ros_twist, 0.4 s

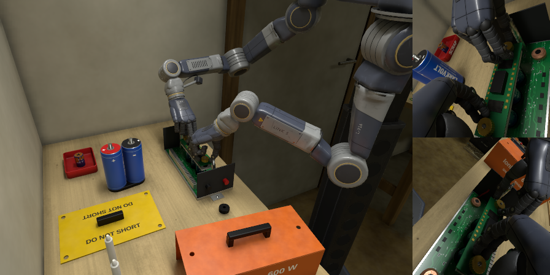R 481 -134 95, 1 -1 -100, -33 94 -1, 26, tips 15 26 124, 23 67 125, 6 67 125, -10 41 60, -21 40 55. L 438 6 96, -1 0 -100, -86 51 0, 26, tips 15 -26 124, 24 -67 125, 6 -67 125, -10 -40 64, -22 -40 57. Base. Camera 566 731 611, -15 -84 -51, -99 16 3

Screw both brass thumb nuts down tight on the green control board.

right_twist: {linear: {x: -0.002, y: 0.001, z: 0.001}, angular: {x: 0.00, y: 0.01, z: 1.92}}
right_gripper: {position: 0.026}
right_thumb: {thumb_x: 0.000, thumb_y: 0.000, thumb_z: 0.000}
right_index: {index_x: 0.000, index_y: 0.003, index_z: 0.000}
right_middle: {middle_x: 0.000, middle_y: 0.000, middle_z: 0.000}
right_ring: {ring_x: 0.000, ring_y: -0.002, ring_z: 0.010}
right_little: {little_x: -0.001, little_y: -0.002, little_z: 0.008}
left_twist: {linear: {x: 0.000, y: 0.000, z: -0.001}, angular: {x: 0.00, y: 0.00, z: 1.92}}
left_gripper: {position: 0.026}
left_thumb: {thumb_x: 0.000, thumb_y: 0.000, thumb_z: 0.000}
left_index: {index_x: 0.000, index_y: 0.000, index_z: 0.000}
left_middle: {middle_x: 0.000, middle_y: 0.000, middle_z: 0.000}
left_ring: {ring_x: 0.000, ring_y: 0.000, ring_z: 0.000}
left_little: {little_x: 0.002, little_y: 0.001, little_z: 0.006}
cmd_vel: {linear: {x: 0.000, y: 0.000}, angular: {z: 0.000}}
